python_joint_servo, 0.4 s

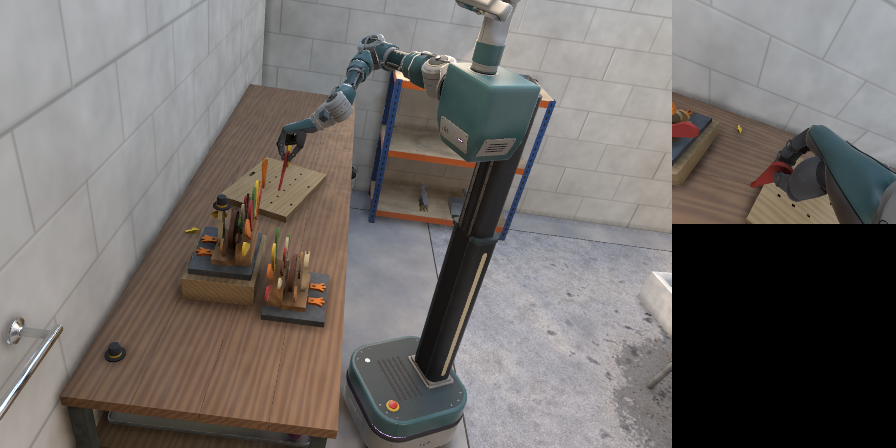R joints 66 83 -92 131 19 -64 111, 466 -300 243, 26 13 -96, 80 -58 14, 1, tips 15 38 124, 24 54 125, 7 54 125, -10 42 56, -22 42 51. Torso joints 861. Base. Camera 947 1086 960, -37 -75 -54, -92 37 13
arm.servo_j([1.150, 1.440, -1.612, 2.286, 0.337, -1.125, 1.938])
arm.gripper.move(0.001)
arm.move_thumb(0.015, 0.038, 0.124)
arm.move_index(0.024, 0.054, 0.125)
arm.move_middle(0.007, 0.054, 0.125)
arm.move_ring(-0.010, 0.042, 0.056)
arm.move_little(-0.022, 0.042, 0.051)
torso.move(0.861)
base.move(0.000, 0.000, 0.000)

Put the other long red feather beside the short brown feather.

arm.servo_j([1.144, 1.193, -1.636, 2.320, 0.180, -1.269, 2.123])
arm.gripper.move(0.000)
arm.move_thumb(0.017, 0.056, 0.116)
arm.move_index(0.022, 0.046, 0.122)
arm.move_middle(0.006, 0.044, 0.120)
arm.move_ring(-0.011, 0.042, 0.056)
